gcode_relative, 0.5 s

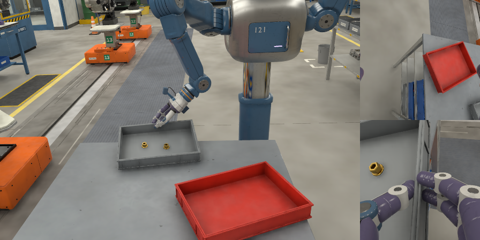R 367 -445 70, 26 -73 -63, -96 -26 -9, 0, tips 0 -10 145, 12 5 145, -12 8 146. L 643 234 423, 66 -33 -67, -6 -92 39, 126, tips 0 75 145, 12 -74 147, -12 -74 147. Camera 1503 -244 621, -90 -9 -42, -7 100 -6

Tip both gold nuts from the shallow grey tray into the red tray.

T1 G91 G1 X0.0 Y-0.4 Z-27.0
